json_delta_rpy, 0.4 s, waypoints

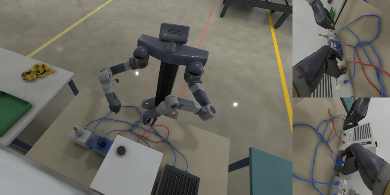R 539 -221 174, 41 -11 -91, 26 97 0, 16, tips 15 25 124, 15 69 125, 6 43 74, -10 40 66, -21 39 60. L 538 36 174, 42 7 -91, -17 98 -1, 15, tips 15 -26 124, 15 -69 126, 7 -43 74, -10 -40 66, -21 -39 59. Base. Camera 945 148 1058, -55 -19 -81, -37 93 4

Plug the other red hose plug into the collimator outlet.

{"done": true}
